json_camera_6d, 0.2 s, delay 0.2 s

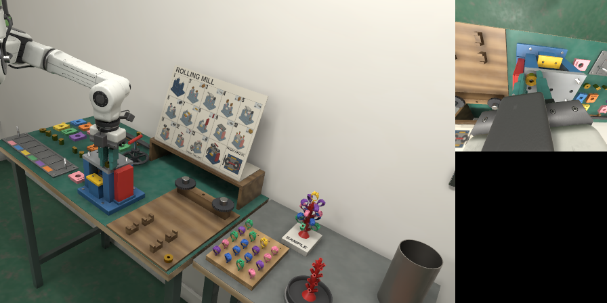R -369 36 1108, -13 87 47, -93 -27 24, 23. Base. Camera 741, 12 -88 -46
{"arm": {"position": [-0.369, 0.036, 1.108], "rotation": [-0.340, 0.405, -0.849, -0.931, -0.274, 0.242], "gripper": 0.023}, "base": [0.000, 0.000, 0.000]}

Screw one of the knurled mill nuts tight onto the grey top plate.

{"arm": {"position": [-0.369, 0.037, 1.109], "rotation": [-0.522, 0.340, -0.783, -0.841, -0.358, 0.405], "gripper": 0.038}, "base": [0.000, 0.000, 0.000]}
